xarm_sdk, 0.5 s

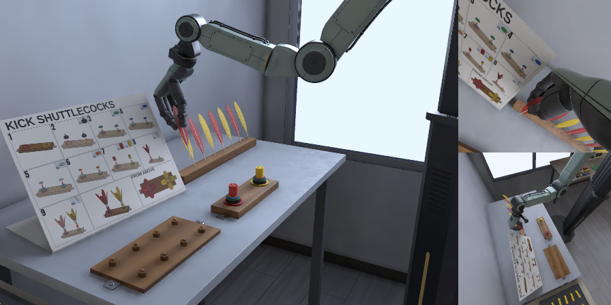R 510 416 1022, -31 -17 -93, 82 46 -36, 0, tips 19 47 149, 30 66 150, 9 63 150, -13 48 76. Base. Camera -632 945 1344, 81 -49 -31, -52 -85 1
arm.set_servo_cartesian([510.2, 415.5, 1022.5, -159.1, -0.3, 119.1])
arm.set_gripper_position(0)
arm.move_thumb(19.3, 47.0, 149.2)
arm.move_index(30.4, 66.1, 150.0)
arm.move_middle(8.7, 63.3, 150.1)
arm.move_ring(-13.3, 48.3, 76.2)
base.move(0.0, 0.0, 0.0)

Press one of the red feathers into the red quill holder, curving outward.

arm.set_servo_cartesian([400.9, 417.9, 1031.3, -160.1, -3.1, 129.7])
arm.move_thumb(19.3, 51.2, 148.1)
arm.move_index(30.5, 64.6, 149.7)
arm.move_middle(8.4, 60.7, 149.0)
arm.move_ring(-13.3, 48.4, 76.7)
